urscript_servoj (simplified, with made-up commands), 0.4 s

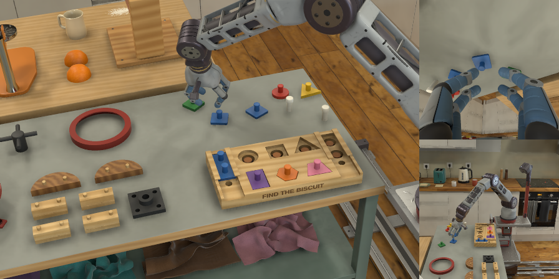R joints 42 43 79 -26 57 4, 734 -518 90, -20 -33 -93, 86 -51 0, 34, tips 18 -25 146, 18 25 147, -18 25 147, -18 -24 146. Torso joints 383. Base. Camera 1068 931 1126, -17 -76 -62, -97 26 -5
servoj([0.7265, 0.7460, 1.3809, -0.4625, 0.9923, 0.0633])
rq_move(186)
set_thumb([0.018, -0.025, 0.146])
set_index([0.018, 0.025, 0.147])
set_middle([-0.018, 0.025, 0.147])
set_ring([-0.018, -0.024, 0.146])
set_torso([0.383])
set_base([0.000, 0.000, 0.0000])

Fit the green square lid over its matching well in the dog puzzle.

servoj([0.8162, 0.9470, 0.9859, -0.3794, 1.1407, -0.0940])
rq_move(185)
set_thumb([0.018, -0.026, 0.146])
set_middle([-0.018, 0.024, 0.146])
set_ring([-0.018, -0.025, 0.146])
